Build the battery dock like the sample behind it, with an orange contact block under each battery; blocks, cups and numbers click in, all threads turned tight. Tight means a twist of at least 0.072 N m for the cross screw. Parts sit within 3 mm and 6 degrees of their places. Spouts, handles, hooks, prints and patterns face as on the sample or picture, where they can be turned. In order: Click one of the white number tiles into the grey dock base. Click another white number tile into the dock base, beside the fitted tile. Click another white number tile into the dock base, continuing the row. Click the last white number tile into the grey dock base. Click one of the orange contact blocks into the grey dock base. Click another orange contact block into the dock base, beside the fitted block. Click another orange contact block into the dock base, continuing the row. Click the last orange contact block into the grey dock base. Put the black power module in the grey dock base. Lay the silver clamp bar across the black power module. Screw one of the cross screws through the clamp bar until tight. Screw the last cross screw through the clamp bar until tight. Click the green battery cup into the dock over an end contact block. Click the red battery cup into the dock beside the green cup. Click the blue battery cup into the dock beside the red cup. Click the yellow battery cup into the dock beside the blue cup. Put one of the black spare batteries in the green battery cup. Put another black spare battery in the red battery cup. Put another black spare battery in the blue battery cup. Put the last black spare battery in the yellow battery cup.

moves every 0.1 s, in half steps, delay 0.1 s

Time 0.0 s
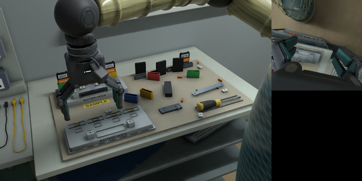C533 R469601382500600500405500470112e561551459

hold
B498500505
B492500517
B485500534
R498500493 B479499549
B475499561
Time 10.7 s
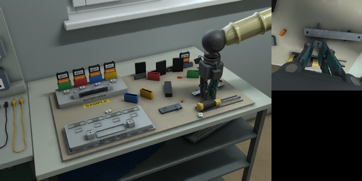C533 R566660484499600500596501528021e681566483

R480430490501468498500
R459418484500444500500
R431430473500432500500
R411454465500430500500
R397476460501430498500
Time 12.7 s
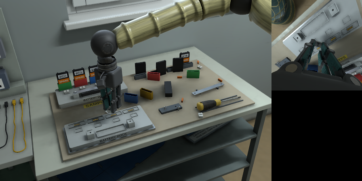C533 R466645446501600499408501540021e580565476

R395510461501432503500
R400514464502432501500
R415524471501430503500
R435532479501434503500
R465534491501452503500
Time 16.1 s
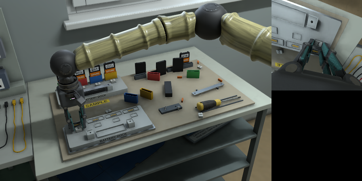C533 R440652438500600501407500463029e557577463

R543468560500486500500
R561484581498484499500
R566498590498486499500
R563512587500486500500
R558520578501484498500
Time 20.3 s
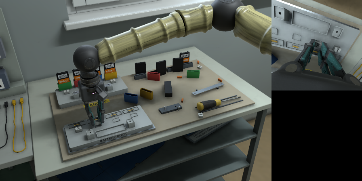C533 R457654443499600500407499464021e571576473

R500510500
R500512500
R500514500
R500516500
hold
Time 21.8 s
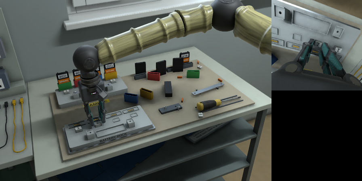C533 R457651444500600500407500464030e572574473

R563446559500494500500
R585462580500494500500
R594480590500494500500
R596490591500494500500
R598494591499494497500
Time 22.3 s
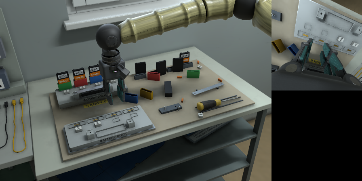C533 R482642466499600500409499458034e597570484

R598494591499494497500
R598494591501494498500
R598494591500494500500e603510523
R596494591500494500500e600512518
R597494593501494498500e598512512
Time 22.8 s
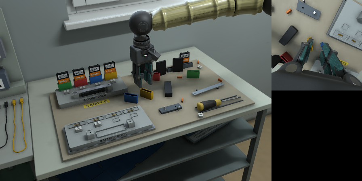C533 R508641491499600500412499453034e625571491

R596492591501496498500
R596492591501496498500
R596494591501494498500
R596496591501494498500
R598494591500494500500
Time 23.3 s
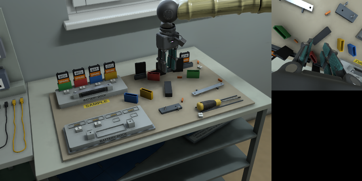C533 R532640514500600500414500449034e650574492

R596492591500494500500e578518494
R596494591503494499500
R596502591503494499500
R595510588501494498500
R588528582501494498500
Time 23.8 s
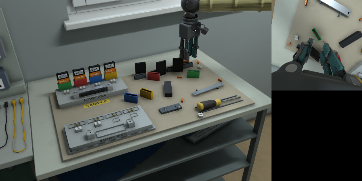C533 R558640538499600500417500444034e668578489

R575550572501494498500
R553564553500494500500
R530566529502494501500
R511552511
R502536501503498499500
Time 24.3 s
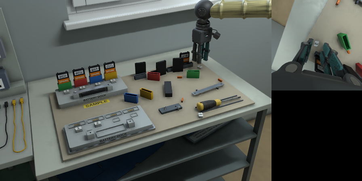C533 R571655551499600500420499440034e674584489

R499518497
hold
hold
hold
R498498499
Re499510502
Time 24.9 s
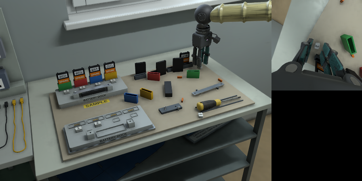C533 R571657551500600501420500439034e674584489

hold
hold
R501508498500500500494
R501518496500502500500
R501522496
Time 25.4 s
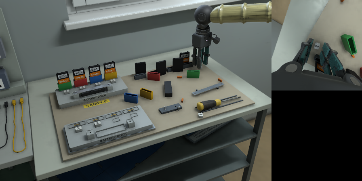C533 R571659550500600501420500440028e674586489

R499516497
R498508499
hold
hold
R501498498500500500472
hold
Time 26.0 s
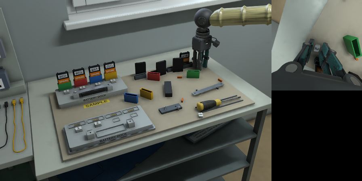C533 R571662550500600501420500440028e674587489

hold
R498500499
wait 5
R499500497
hold
hold
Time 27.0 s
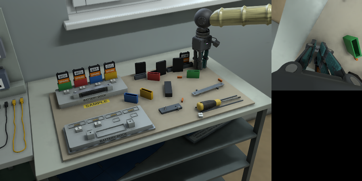C533 R571662550500600501420500440015e674587489

hold
R499482497500504500500
R495458496500508500500
R485430483500520500500
R470414467500532500500
R447422443500538500500
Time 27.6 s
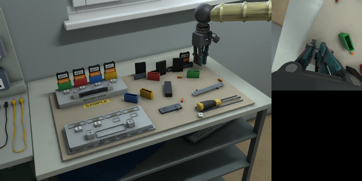C533 R569652548500600501414500449015e674582489

R430442426498540499500
R419466415498540499500
R415484409498540499500e452484507
R416496407500538500500e450492508
R416502407500538500500
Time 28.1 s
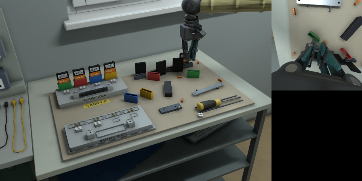C533 R549640527500600501401500484015e662576490

R415502409497540501500
R413502408497540501500
R413502408499540502500
R416502407500540500500
R416502407500538500500e421488499
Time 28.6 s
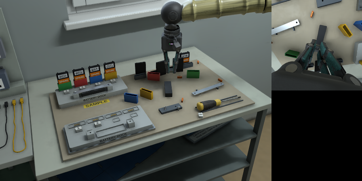C533 R526641502500600501402500521015e643570491

R413504408499538502500e417492498
R415504409499540502500e417488493
R415502409499540502500e410484489
R415502409499540502500e410484484
R415502409500540500500e405486480
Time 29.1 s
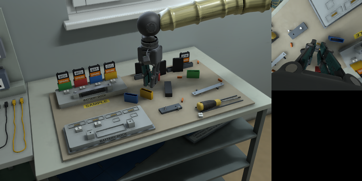C533 R503642478500600500416500555015e619567489

R415504409500538500500
R415506409499538502500
R420512413499540502500
R429520423499540502500
R446534440499538502500
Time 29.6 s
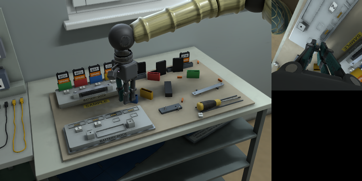C533 R481644454500600500442500581015e593564481

R462542460499536502500
R482538480500528500500
R494528493500516500500
R500516500
R500506500499502502500
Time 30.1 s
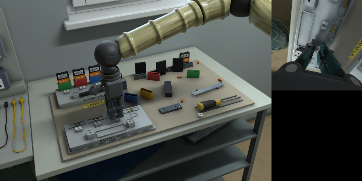C533 R474653446500600500464500593015e585567479

hold
hold
R502502501
R502508501
R502512501
